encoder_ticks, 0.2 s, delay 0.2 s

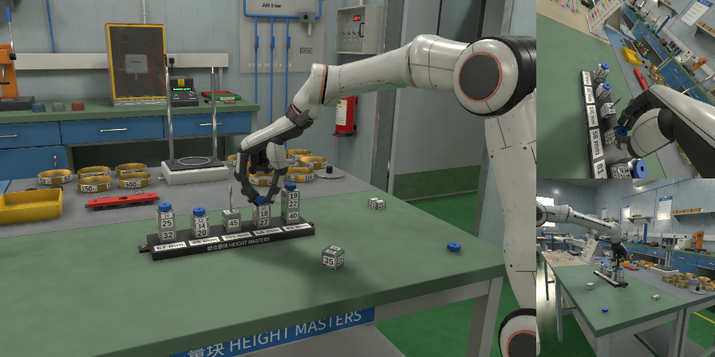R joints -6 17 85 14 61 -72, 686 170 879, 2 0 -100, 67 74 1, 21, tips 22 44 177, 33 87 178, 9 87 178, -14 57 93, -30 56 84. Torso joints 267. Base. Camera -243 532 1219, 89 -36 -29, -38 -93 1
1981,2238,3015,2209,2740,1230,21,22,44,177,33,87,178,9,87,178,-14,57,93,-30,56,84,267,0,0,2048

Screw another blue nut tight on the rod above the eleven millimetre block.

1976,2227,3033,2202,2705,1295,18,21,46,176,33,86,177,9,84,178,-14,57,92,-30,56,85,267,0,0,2048
